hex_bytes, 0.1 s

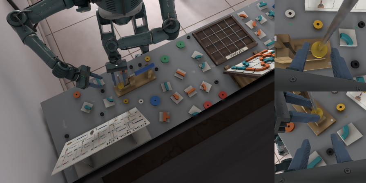R -224 872 368, 70 72 0, -1 1 -100, 42. L -119 908 381, 12 71 -69, -98 -2 -19, 43. Base. Camera 981, -2 94 34, 100 2 0

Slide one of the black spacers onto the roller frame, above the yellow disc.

84179B87580A8017F79E982480F72C77C7FF8849C6800800800
